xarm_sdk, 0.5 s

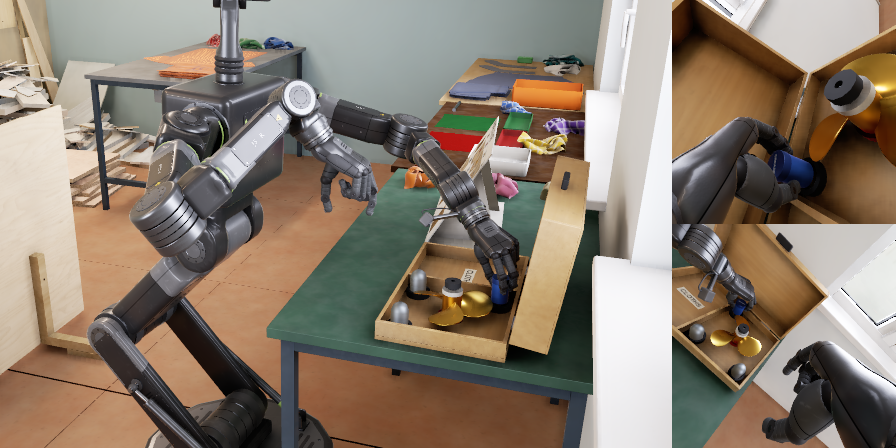R 392 -238 1082, 0 0 -100, 97 23 0, 41, tips 15 8 124, 15 85 126, 6 43 74, -10 40 66, -21 39 60. L 647 4 867, 31 3 -95, -69 70 -20, 30, tips 15 -24 124, 24 -69 125, 6 -69 125, -10 -42 56, -22 -41 52. Base. Camera 858 -1474 1556, -34 87 -36, 93 38 2
right.set_servo_cartesian([391.9, -237.7, 1081.5, 179.8, 0.0, 103.6])
right.set_gripper_position(363)
right.move_thumb(15.3, 8.1, 124.1)
right.move_index(15.3, 85.0, 125.8)
right.move_middle(6.2, 43.2, 74.2)
right.move_ring(-9.8, 40.1, 66.2)
right.move_little(-21.0, 38.9, 59.5)
left.set_servo_cartesian([646.8, 3.6, 867.1, -168.3, 13.9, -132.8])
left.set_gripper_position(264)
left.move_thumb(15.1, -24.4, 124.3)
left.move_index(24.2, -69.0, 125.4)
left.move_middle(6.1, -69.4, 125.1)
left.move_ring(-9.7, -41.9, 56.1)
left.move_little(-21.8, -41.3, 51.5)
base.move(0.0, 0.0, 0.0)

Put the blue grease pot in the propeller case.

right.set_servo_cartesian([392.0, -237.6, 1081.5, 179.8, 0.0, 103.6])
right.set_gripper_position(366)
right.move_thumb(14.5, 7.5, 124.2)
right.move_index(15.2, 84.9, 125.8)
right.move_middle(6.3, 43.2, 74.3)
right.move_ring(-9.8, 40.1, 66.3)
right.move_little(-20.8, 38.9, 59.5)
left.set_servo_cartesian([646.8, 3.0, 854.2, -168.3, 13.8, -132.8])
left.set_gripper_position(135)
left.move_thumb(16.8, -41.3, 120.1)
left.move_index(23.0, -60.3, 123.4)
left.move_middle(6.0, -63.4, 122.9)
left.move_ring(-9.8, -42.1, 55.7)
left.move_little(-21.4, -41.3, 51.6)
base.move(-0.1, -0.1, 0.0)
